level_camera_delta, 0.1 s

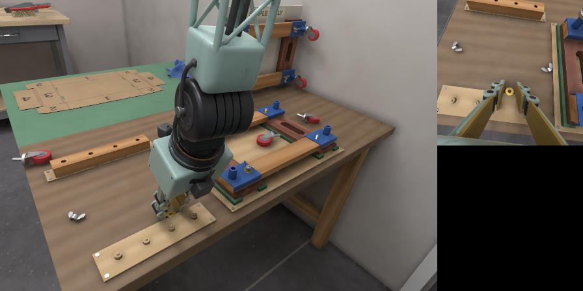R -81 469 454, -25 91 33, 79 0 61, 29. Base. Camera 1297, 4 54 84, 100 -7 0

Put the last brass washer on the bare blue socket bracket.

R500500500500500500488 B500500500
